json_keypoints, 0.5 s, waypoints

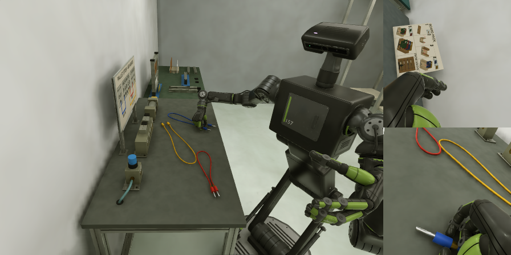R 146 -568 836, -15 28 -95, 90 44 -2, 7, tips 18 31 106, 19 62 107, 7 44 64, -9 41 58, -22 40 52. L 498 276 1261, 64 -76 13, -76 -60 25, 96, tips 15 12 123, 21 -106 124, 4 -106 125, -13 -107 122, -28 -104 102. Base. Camera 874 415 1540, -47 -73 -49, -85 52 4
{"right": {"points": [164.4, -601.9, 949.3, 134.1, -574.2, 835.7, 158.0, -562.6, 835.3], "thumb": [17.5, 31.0, 106.1], "index": [19.3, 61.6, 107.5], "middle": [6.7, 43.5, 64.5], "ring": [-9.5, 40.7, 57.6], "little": [-21.8, 40.3, 52.4]}, "left": {"points": [421.5, 367.8, 1246.2, 453.6, 241.8, 1275.6, 542.2, 311.2, 1247.1], "thumb": [15.0, 12.0, 123.1], "index": [21.1, -105.6, 124.2], "middle": [4.0, -106.2, 125.3], "ring": [-12.6, -106.9, 121.5], "little": [-28.1, -104.4, 102.2]}, "base": [0.0, 0.0, 0.000]}

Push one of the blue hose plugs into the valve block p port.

{"right": {"points": [164.1, -601.5, 948.3, 131.3, -574.8, 834.9, 159.7, -561.0, 834.3], "thumb": [17.5, 31.0, 104.6], "index": [17.7, 62.1, 105.4], "middle": [5.7, 43.4, 73.6], "ring": [-9.9, 40.4, 64.9], "little": [-21.0, 38.8, 58.7]}, "left": {"points": [421.8, 367.5, 1246.1, 453.9, 241.6, 1275.6, 542.4, 310.9, 1247.0]}, "base": [0.0, -0.1, 0.000]}
